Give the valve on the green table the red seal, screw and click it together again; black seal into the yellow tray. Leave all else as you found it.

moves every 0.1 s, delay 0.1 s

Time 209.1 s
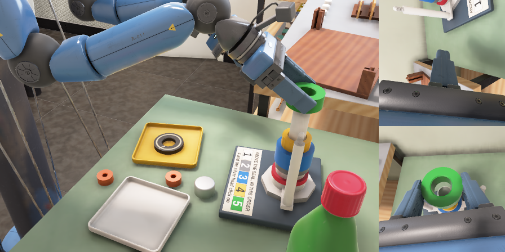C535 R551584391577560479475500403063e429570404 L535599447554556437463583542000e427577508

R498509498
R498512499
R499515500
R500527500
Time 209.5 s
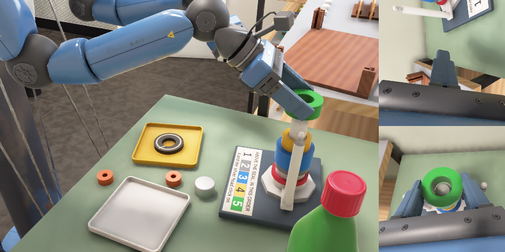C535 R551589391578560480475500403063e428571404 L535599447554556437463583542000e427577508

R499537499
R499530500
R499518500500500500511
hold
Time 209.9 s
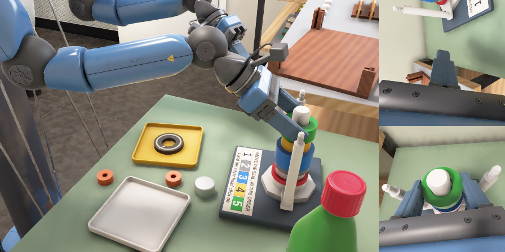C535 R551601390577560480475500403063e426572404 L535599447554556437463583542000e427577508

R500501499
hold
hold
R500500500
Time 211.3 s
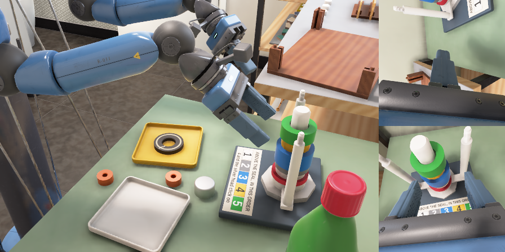C535 R532601389572566478467504406070e412575404 L534599447554556437463583542000e427577508

R470518468510512511500
R470516468509512511500
R470516468509512511500
R470517468510512511500
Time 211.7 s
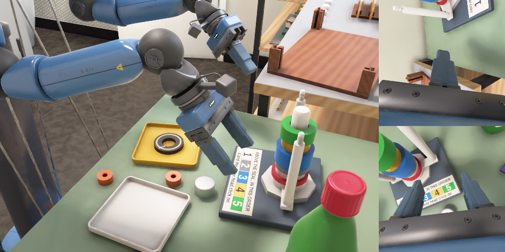C535 R519608375555580478449511415064e409576402 L535600447554556437463583542000e427577508

R471517468509513511500
R472516467509513511500
R474516467509512511500
R474517467509512511500
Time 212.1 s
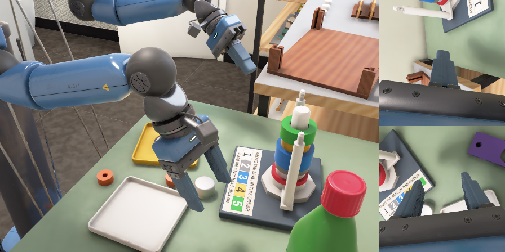C535 R506615360537591482432513428064e410575399 L535599447554556437463583542000e427577508

R475518467508513511500
R476518466508513511500
R478517466508512511500
R480518466508512511500
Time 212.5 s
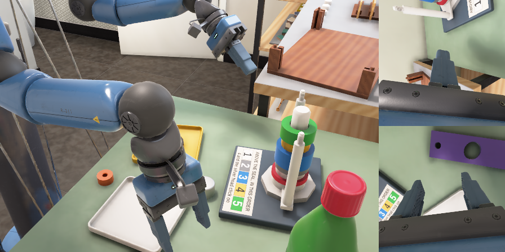C535 R493625343516598490416508446064e418573391 L535599447554556437463583542000e427577508

R487518468508511511500
R495516473507514509500
R499509485504529505500
R500502496501545502500
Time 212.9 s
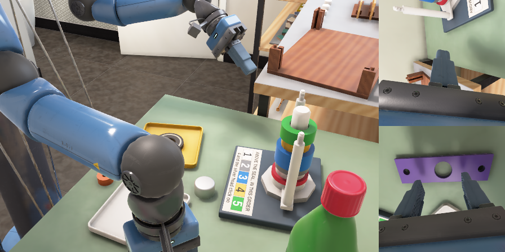C535 R489632331502600500407501462064e426569381 L535599447554556437463583542000e427577508

R500499500499553501500
R499499501499555500500
R499499501500554500500
R500500500500554500500
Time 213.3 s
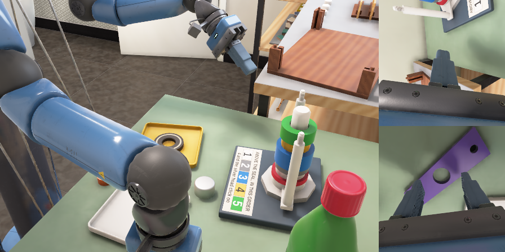C535 R489632330500600500411500546064e427568380 L535599447554556437463583542000e427577508

R501500499500554500500
R500500500500551500500
R500500500500532500500
hold
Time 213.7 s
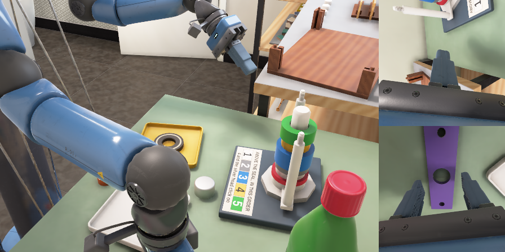C535 R489632330500600500468500595064e427568380 L535599447554556437463583542000e427577508

hold
hold
R500509500
R501518500
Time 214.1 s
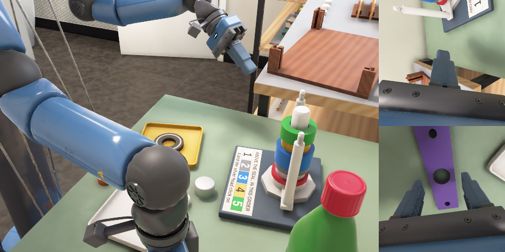C535 R489633330500600500471500596064e427568380 L535599447554556437463583542000e427577508

R501520500
R500517500
R499510500
hold
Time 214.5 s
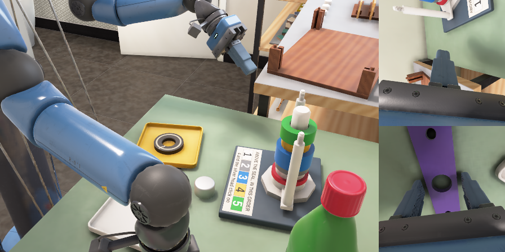C535 R489641330500600500471500596064e428567380 L535599447554556437463583542000e427577508

R500500500
R500500500500500500482
hold
hold
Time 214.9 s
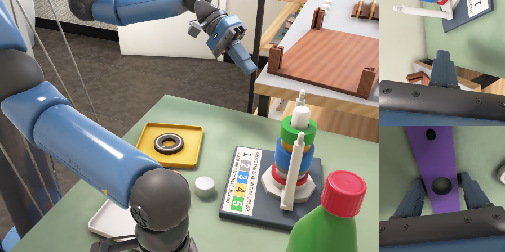C535 R489641330500600500471500596064e428567379 L535599447554556437463583542000e427577508

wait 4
R500499500500500500495
hold
hold
hold
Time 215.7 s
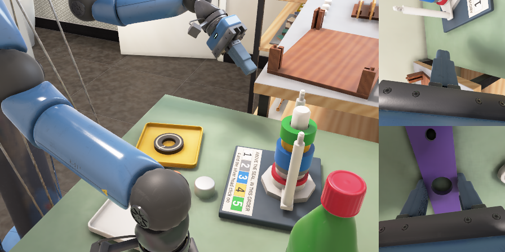C535 R489641330500600500471500596051e428567379 L535599447554556437463583542000e427577508

R500489500
R500476501500499500500
R502463502500495500500
R505453503500490500500
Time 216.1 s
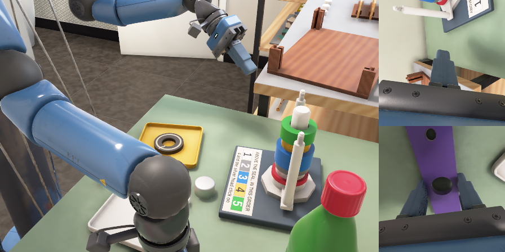C535 R489632330500600500468500595051e427568380 L535599447554556437463583542000e427577508

R511449504500488500500
R517450506501488501500
R523452509501488501500
R528455511500488500500
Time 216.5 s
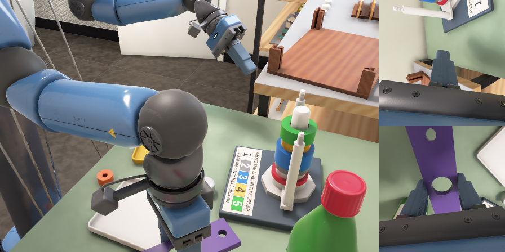C535 R495612333500600500453500588051e430566380 L535599447554556437463583542000e427577508

R533459514500488500500
R536463516500488499500
R538467518499488498500
R540471520499487498500
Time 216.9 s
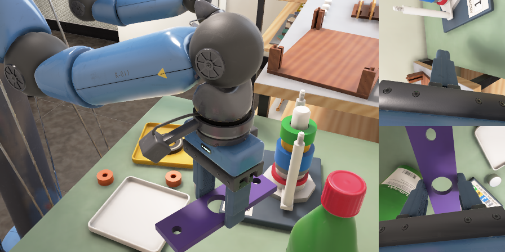C535 R512593340501600499435501576051e445558378 L535599447554556437463583542000e427577508

R542475522500488499500
R542478524501488501500
R543481526501488501500
R543484528500488501500
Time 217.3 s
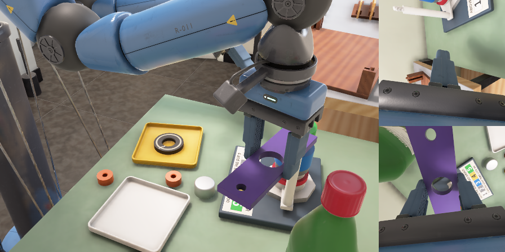C535 R531583351500600500422500563051e460546379 L535599447554556437463583542000e427577508

R541488531500488500500
R540491534500488499500
R536495538500488499500
R531500542500488500500
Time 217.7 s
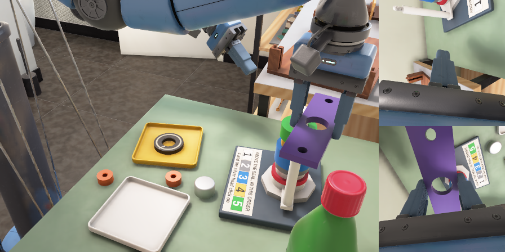C535 R549579366500600500412500547051e472533386 L535599447554556437463583542000e427577508

R519508546500488500500
R507513547500488499500
R492516542500489499500
R483514534500491500500
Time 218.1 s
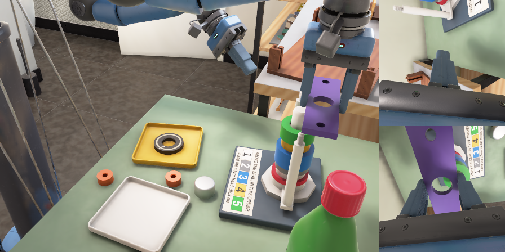C535 R554583384500600500405500532051e475530393 L535600447554556437463583542000e427577508

R487509519501495500500
R495503505501498500500
hold
hold
